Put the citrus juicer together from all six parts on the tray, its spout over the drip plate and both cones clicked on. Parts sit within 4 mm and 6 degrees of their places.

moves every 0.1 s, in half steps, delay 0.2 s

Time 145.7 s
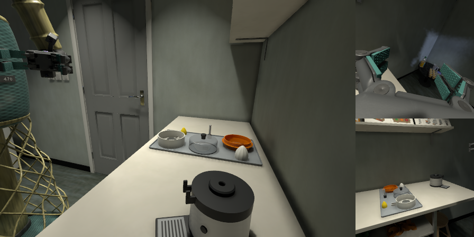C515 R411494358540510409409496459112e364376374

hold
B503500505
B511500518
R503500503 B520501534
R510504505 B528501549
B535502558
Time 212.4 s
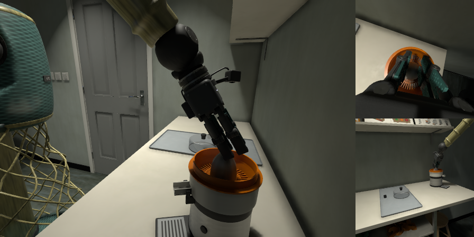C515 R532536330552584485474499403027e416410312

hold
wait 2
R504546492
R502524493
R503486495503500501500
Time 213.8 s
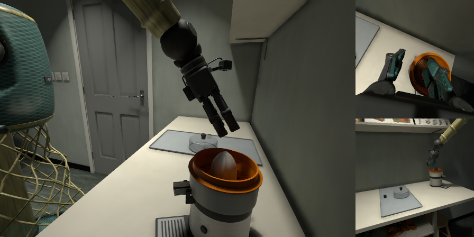C515 R534529349552585490483499401056e417403319

R502534602500486500500
R502532608501486502500
R502530608501484502500
R503530604502484499500e539514563
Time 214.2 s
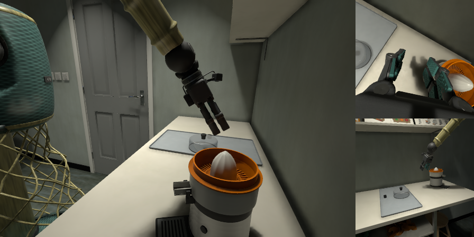C515 R535538374552585496494499400056e426406331

R502532602502486499500
R503532604500486500500
R504530606500486500500
R503530604500486500500
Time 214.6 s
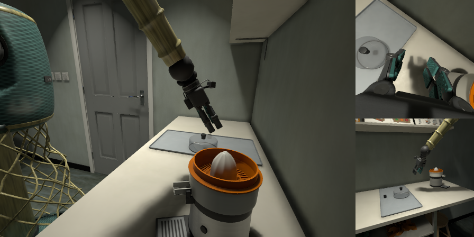C515 R536544394552585502504500400056e436409346

R502530602500486500500
R502530602501486502500
R504530601503486501500
R504528593502486499500
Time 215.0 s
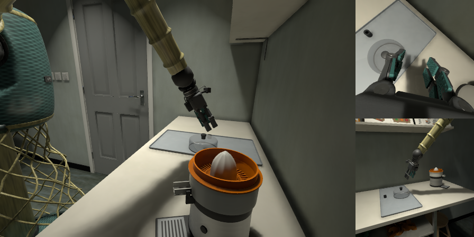C515 R537552420551586508516499401056e443414360

R502524581500488500500e517524555
R500516559500492500500
R499508538502494499500
R500504515
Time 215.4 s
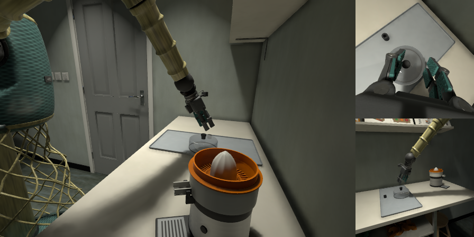C515 R539558440549586512525500403056e449421373

R501502502
R500500500
hold
R500500500500500500494
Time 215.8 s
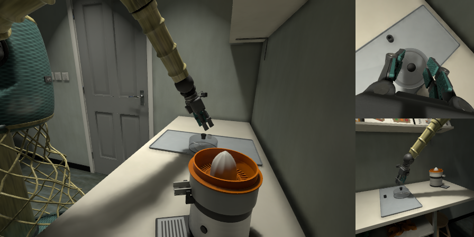C515 R539559443549586514527500404056e450423376

R500514500
R499532503
R499546503
R499550503
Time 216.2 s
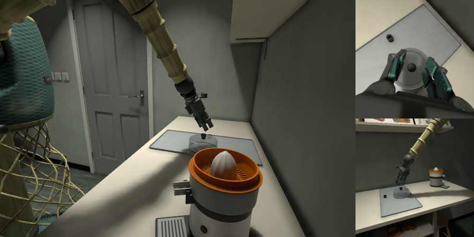C515 R539561443549586514527500404050e450424376

R500540500
R500528500
R500514500
hold
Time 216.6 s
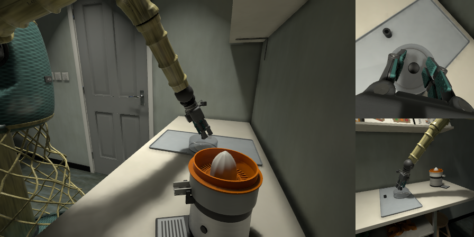C515 R539571443549586514527500404050e453430379

hold
R498500501500500500460
hold
hold
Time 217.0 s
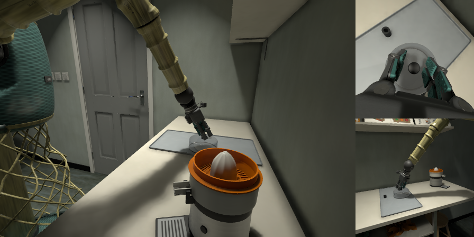C515 R539572443549586514527500404050e453431379

hold
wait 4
R499500498
hold
hold
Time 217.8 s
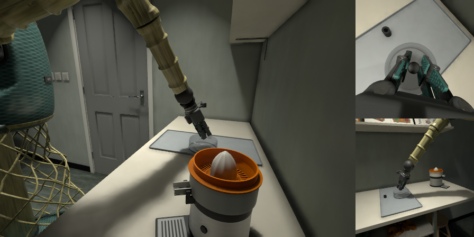C515 R538572443549586514527500404026e453431379

hold
R500480500
R499458498
R498430486500502500500
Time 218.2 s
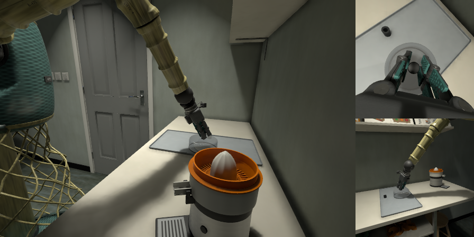C515 R538572443549586514527500404026e453431379

R496414468500506500500e471438467
R495416443500508500500
R495430422498510501500
R495440409498512501500
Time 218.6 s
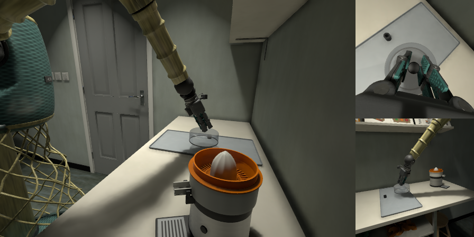C515 R538561440549586514526500403026e449422374

R494446406500514500500
R494448406500514500500
R494446408500512500500e460466433
R494448408501512502500e459470435
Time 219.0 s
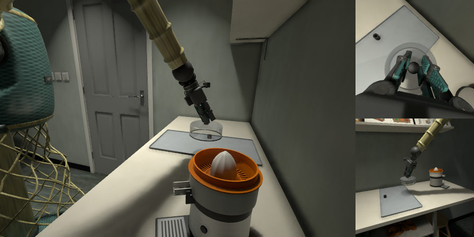C515 R537544420550586509517500401026e441411359

R495448405498514501500e458474433
R495448405498514501500e458476432
R495448405500514500500e456478432
R494448406500512500500e454482433
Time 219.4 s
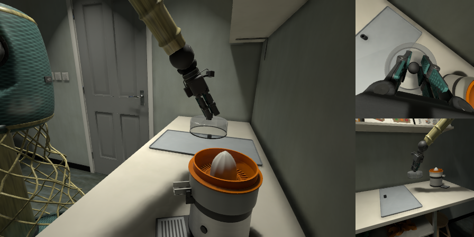C515 R535533400551586504507500400026e432404344

R494448406500514500500
R493452404498514501500
R494458401498514501500
R496466399500514500500
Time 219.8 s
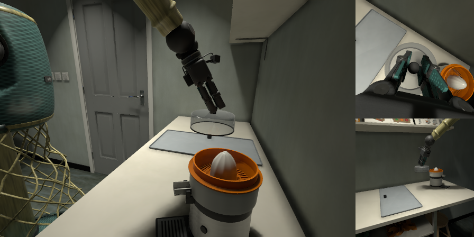C515 R534522378551586499497501400026e421400329

R495474397500514500500
R494484395500514500500
R493494395498516501500e469506460
R494502406498514501500e476506470
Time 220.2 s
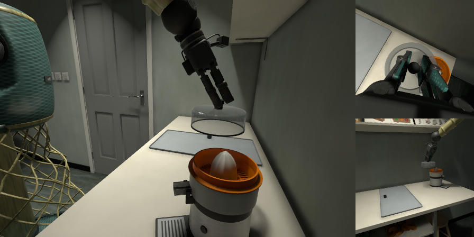C515 R532514356550586494487501401026e411401315

R496504420498512501500
R497504442500510500500
R497504463
R499502484497502499500
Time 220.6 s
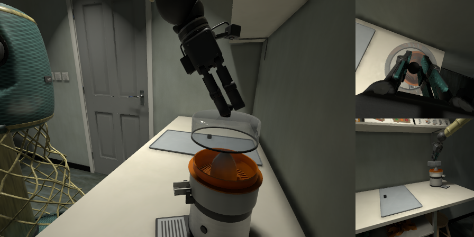C515 R531514335549586489477501403026e404403306

hold
hold
hold
hold
